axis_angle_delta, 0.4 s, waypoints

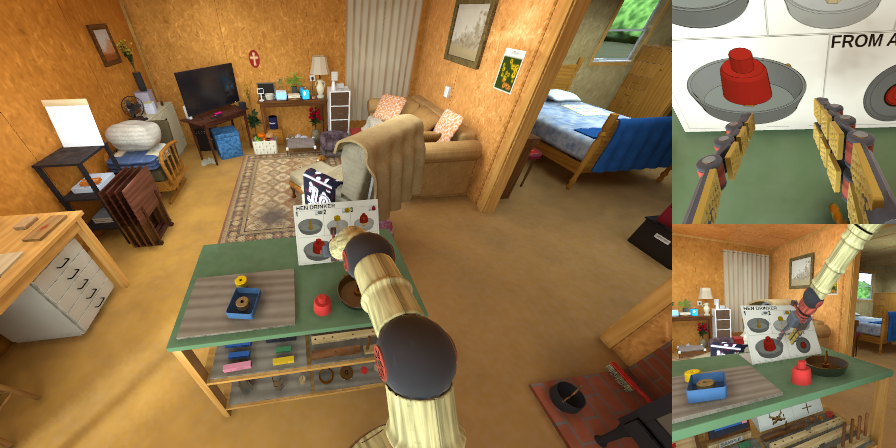R 882 -219 113, 66 -19 -73, -29 -96 -1, 60. Camera 59 149 1011, 70 -34 -63, -43 -90 0

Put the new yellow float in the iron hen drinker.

position: 2.2 15.0 -0.3; rotation: -0.92 0.26 -0.29 0.2
